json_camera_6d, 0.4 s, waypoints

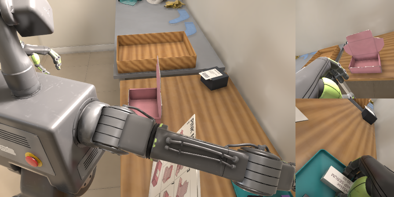R 422 316 930, 2 78 62, -8 -62 78, 30, tips 15 23 124, 21 68 125, 4 68 125, -13 67 121, -28 65 109. L -400 -121 1026, 38 77 51, -80 55 -24, 31, tips 15 -24 125, 21 -70 125, 4 -69 125, -13 -70 122, -27 -72 109. Base. Camera 1639, -3 -78 -62
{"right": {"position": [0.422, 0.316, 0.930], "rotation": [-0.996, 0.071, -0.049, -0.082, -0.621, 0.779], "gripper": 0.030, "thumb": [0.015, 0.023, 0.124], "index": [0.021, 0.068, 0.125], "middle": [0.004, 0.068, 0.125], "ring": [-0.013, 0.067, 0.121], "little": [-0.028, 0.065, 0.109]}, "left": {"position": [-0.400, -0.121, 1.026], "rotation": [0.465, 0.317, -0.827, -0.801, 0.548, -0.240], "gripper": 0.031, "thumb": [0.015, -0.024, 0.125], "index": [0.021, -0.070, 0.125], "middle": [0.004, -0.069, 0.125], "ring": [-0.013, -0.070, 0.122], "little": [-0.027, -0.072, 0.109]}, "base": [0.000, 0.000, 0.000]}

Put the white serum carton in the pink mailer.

{"right": {"position": [0.420, 0.269, 0.892], "rotation": [-0.998, 0.058, -0.037, -0.065, -0.625, 0.778], "gripper": 0.015, "thumb": [0.015, 0.032, 0.123], "index": [0.021, 0.063, 0.124], "middle": [0.004, 0.066, 0.125], "ring": [-0.012, 0.067, 0.121], "little": [-0.028, 0.065, 0.109]}, "left": {"position": [-0.399, -0.121, 1.026], "rotation": [0.464, 0.317, -0.827, -0.801, 0.549, -0.240], "gripper": 0.030, "thumb": [0.015, -0.023, 0.124], "index": [0.021, -0.070, 0.125], "middle": [0.004, -0.069, 0.125], "ring": [-0.013, -0.070, 0.122], "little": [-0.027, -0.072, 0.109]}, "base": [0.000, 0.000, 0.000]}
